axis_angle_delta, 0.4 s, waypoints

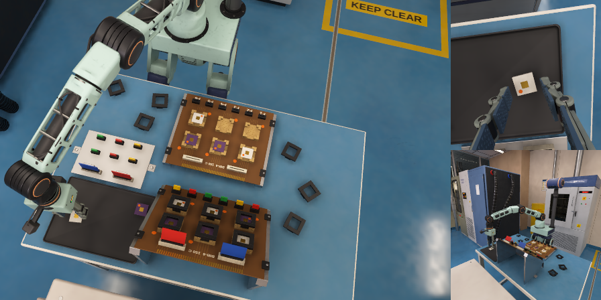R 695 -151 898, 0 0 -100, 14 -99 0, 49. Base. Camera 853 250 1918, -40 -2 -91, -22 97 7

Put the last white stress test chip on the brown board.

position: 0.3 0.2 -1.8; rotation: -0.14 -0.61 0.78 0.6
base: 0.0 0.0 0.0
